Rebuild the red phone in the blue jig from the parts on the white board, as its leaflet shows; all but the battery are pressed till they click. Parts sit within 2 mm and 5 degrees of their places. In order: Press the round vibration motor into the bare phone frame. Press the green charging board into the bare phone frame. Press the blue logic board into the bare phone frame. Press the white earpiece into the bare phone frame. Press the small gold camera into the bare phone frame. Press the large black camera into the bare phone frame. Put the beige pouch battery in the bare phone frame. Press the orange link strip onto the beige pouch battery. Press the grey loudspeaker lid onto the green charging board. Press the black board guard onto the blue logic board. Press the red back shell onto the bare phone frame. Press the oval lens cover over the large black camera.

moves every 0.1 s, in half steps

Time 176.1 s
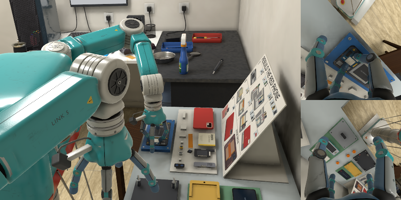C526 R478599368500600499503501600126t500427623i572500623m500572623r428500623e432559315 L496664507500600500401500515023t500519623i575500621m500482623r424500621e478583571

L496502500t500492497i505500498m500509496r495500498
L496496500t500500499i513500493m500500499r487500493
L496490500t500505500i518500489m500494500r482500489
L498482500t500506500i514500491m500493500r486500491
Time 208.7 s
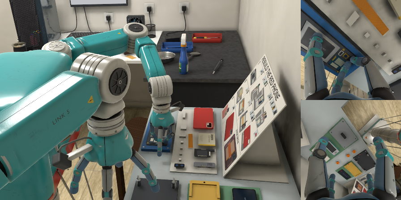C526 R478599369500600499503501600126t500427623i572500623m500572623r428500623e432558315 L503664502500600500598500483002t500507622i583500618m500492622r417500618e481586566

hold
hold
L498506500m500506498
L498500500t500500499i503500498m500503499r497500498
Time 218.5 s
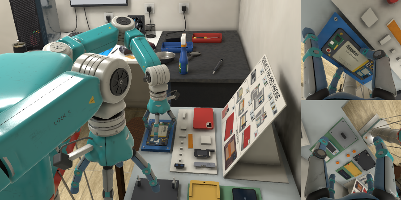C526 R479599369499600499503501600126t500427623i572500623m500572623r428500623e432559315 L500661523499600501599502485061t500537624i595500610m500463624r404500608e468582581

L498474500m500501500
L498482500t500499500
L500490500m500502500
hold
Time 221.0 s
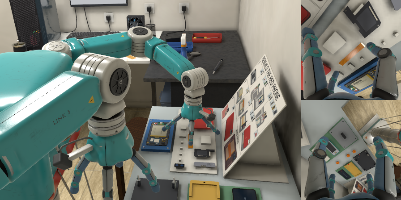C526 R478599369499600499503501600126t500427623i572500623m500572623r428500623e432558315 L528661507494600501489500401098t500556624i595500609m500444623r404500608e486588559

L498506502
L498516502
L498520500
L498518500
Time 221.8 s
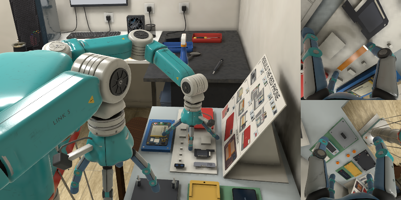C526 R478599369499600499503501600126t500427623i572500623m500572623r428500623e432558315 L528666507494600501489501401099t500556624i595500609m500444623r404500608e486591559

Lt500494499i501500499m500505500
Lt500487499m500513500
Lt500488500
Lt500499501m500504501r501500501
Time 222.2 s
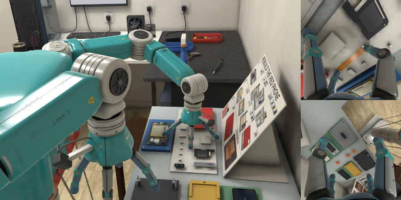C526 R478599369499600499503501600126t500427623i572500623m500572623r428500623e432558315 L528666507494600501489501401083t500547623i595500610m500450623r404500608e486591559

Lt500498500i499500501m500507500r503500503
Li497500503r505500504
Li496500503r505500504
Lt500498500i496500503r504500504
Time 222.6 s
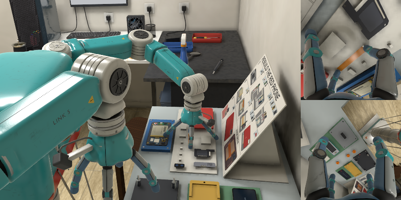C526 R478599369499600499503501600126t500427623i572500623m500572623r428500623e432558315 L528666508494600501489501401083t500547623i591500613m500451623r408500612e486591559

Li497500502r505500504
Li495500503
Li495500503r502500501
L498498500i495500503
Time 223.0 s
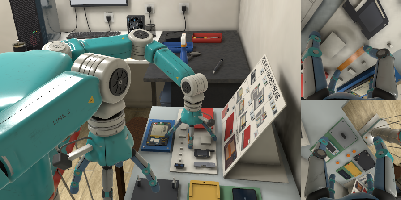C526 R478599369499600499503501600126t500427623i572500623m500572623r428500623e432558315 L528666508494600501489501401083t500547623i586500616m500451623r414500617e486591559

L498494500i496500502
L498490500i497500502
L500484498
L498478500t500494500m500508500e500482500
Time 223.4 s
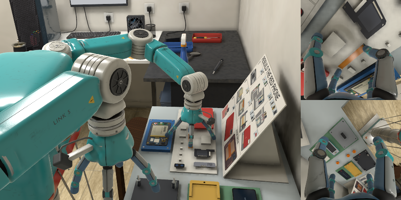C526 R478599369499600499503501600126t500427623i572500623m500572623r428500623e432558315 L528664507494600501489501401076t500545623i583500618m500456623r415500617e486590559

L488464505
L471452514500502500500t500499500i513500491m500502500r489500491
L455460523500504500500t500501500i511500492m500497500r491500493
L467480516i511500492
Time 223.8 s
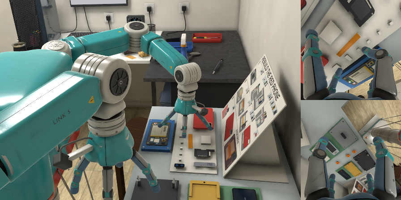C526 R478599369499600499503501600126t500427623i572500623m500572623r428500623e432558315 L522657511494600501487501401070t500542623i592500612m500459623r410500614e483584564

hold
L500498500i503500497
Lr497500497
Lr497500497
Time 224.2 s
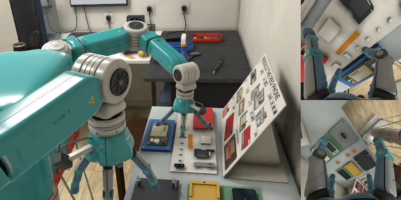C526 R479599369499600499503501600126t500427623i572500623m500572623r428500623e432558315 L522657511494600501487500401072t500542623i594500611m500457623r409500613e482584565

L500498500t500505500m500495500
L506502496t500514500i502500498m500487500r498500498
L513508491500498500500t500513500i502500498r497500498
L521512487i502500498m500491500
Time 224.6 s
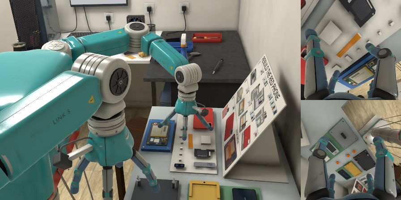C526 R478599369499600499503501600126t500427623i572500623m500572623r428500623e432558315 L524658510494600501488500401095t500554623i592500612m500447623r409500613e483585564

L523512484500498500500i502500498
L519510487i504500496r497500497
L513508491r497500497
L508502495r497500497
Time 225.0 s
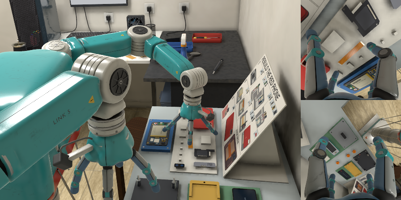C526 R478599369499600499503501600126t500427623i572500623m500572623r428500623e432558315 L528661507494600501489500401098t500556623i592500612m500444623r409500613e486587559

Lr498500498
hold
hold
L498508500500498500500
L498518500r496500497
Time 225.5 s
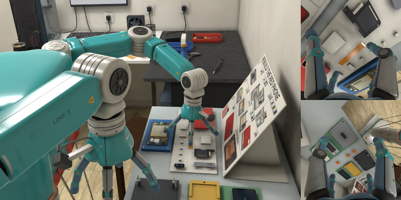C526 R478599369499600499503501600126t500427623i572500623m500572623r428500623e432558315 L528662507494600501490501401098t500556623i592500612m500444623r410500614e486588559

L498522500
L500518500
L498514500r497500497
L498508500r497500497
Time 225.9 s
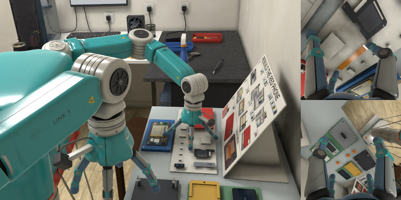C526 R479599369499600499503501600126t500427623i572500623m500572623r428500623e432558315 L528666507494600501490501401098t500556623i592500612m500444623r407500611e486590558

Lr497500497
Lr498500498
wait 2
Lt500491500m500509500r496500496
Lt500488500m500513500
hold
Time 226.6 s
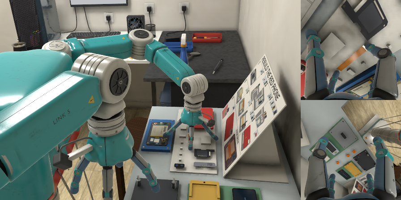C526 R478599369499600499503501600126t500427623i572500623m500572623r428500623e432558315 L528666507494600501490501401089t500550623i592500612m500449623r408500612e486590558

Lt500504500m500506500
Lt500506500m500502500
Lt500502500i503500498m500507500r497500498
Lt500498500i501500500m500508500r500500499
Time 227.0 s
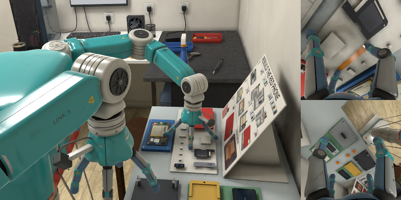C526 R478599369499600499503501600126t500427623i572500623m500572623r428500623e432558315 L528666507494600501490501401087t500552623i592500612m500452623r407500612e486590558

L498500498i498500501r502500501
Li497500503r504500503
Li497500502r505500504
Lr505500504
